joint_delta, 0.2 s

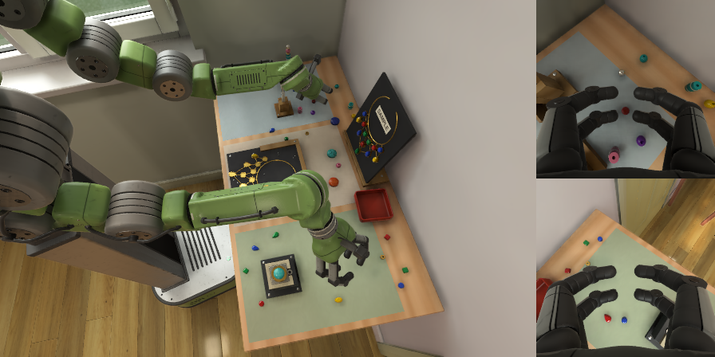R joints 19 -37 85 49 129 86 -66, 477 -442 115, 24 -52 -82, -91 -42 0, 22, tips 18 -19 131, 18 19 130, -18 19 130, -18 -19 130. L joints -17 21 21 45 130 76 -57, 693 121 38, 51 30 -81, 50 -87 0, 18, tips 18 17 130, 18 -17 131, -18 -18 131, -18 18 131. Torso joints 758. Base. Camera 314 -494 804, 11 44 -89, 91 -40 -8

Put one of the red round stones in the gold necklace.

R500500500500500500500501t500500500i500500500m500500500r500500500 L498513480485502476522501i500500500m500500500r500500500 B500500500
